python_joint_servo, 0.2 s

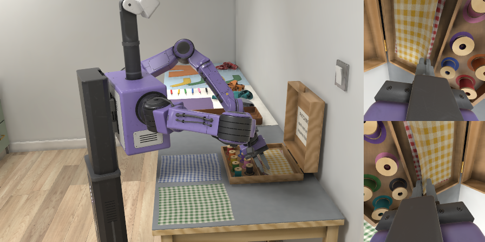R joints 98 62 64 126 -101 -84 25, 478 -244 39, 41 -13 -90, 86 -29 43, 14. L joints 120 -8 41 89 -71 -38 -6, 538 -64 38, 40 -13 -91, -86 28 -42, 4. Torso joints 668. Base. Camera -271 -1486 762, 30 89 -34, 94 -34 -5
right.servo_j([1.709, 1.086, 1.117, 2.200, -1.759, -1.466, 0.444])
right.gripper.move(0.014)
left.servo_j([2.088, -0.142, 0.717, 1.559, -1.232, -0.671, -0.107])
left.gripper.move(0.004)
torso.move(0.668)
base.move(0.000, 0.000, 0.000)

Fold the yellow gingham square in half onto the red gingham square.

left.servo_j([2.087, -0.142, 0.717, 1.558, -1.232, -0.672, -0.108])
left.gripper.move(0.014)
